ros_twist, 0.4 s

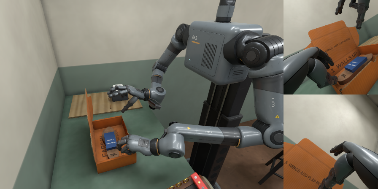R 531 -45 1099, 88 -2 -47, 47 0 88, 96, tips 16 -13 122, 29 105 124, 6 107 125, -13 40 67. L 535 115 959, 43 -44 -79, -77 29 -57, 32, tips 17 -23 124, 26 -71 125, 6 -71 125, -13 -40 66. Base. Camera 642 586 1495, -31 -82 -48, -94 34 2

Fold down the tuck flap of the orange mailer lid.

right_twist: {linear: {x: 0.117, y: 0.009, z: 0.029}, angular: {x: -0.02, y: -0.58, z: 0.01}}
right_gripper: {position: 0.096}
right_thumb: {thumb_x: 0.000, thumb_y: 0.000, thumb_z: 0.000}
right_index: {index_x: 0.000, index_y: 0.000, index_z: 0.000}
right_middle: {middle_x: 0.000, middle_y: 0.000, middle_z: 0.000}
right_ring: {ring_x: 0.000, ring_y: 0.000, ring_z: 0.000}
left_twist: {linear: {x: 0.000, y: 0.000, z: 0.000}, angular: {x: 0.00, y: 0.00, z: 0.00}}
left_gripper: {position: 0.032}
left_thumb: {thumb_x: 0.000, thumb_y: 0.000, thumb_z: 0.000}
left_index: {index_x: 0.000, index_y: 0.000, index_z: 0.000}
left_middle: {middle_x: 0.000, middle_y: 0.000, middle_z: 0.000}
left_ring: {ring_x: 0.000, ring_y: -0.001, ring_z: 0.002}
cmd_vel: {linear: {x: 0.000, y: 0.000}, angular: {z: 0.000}}
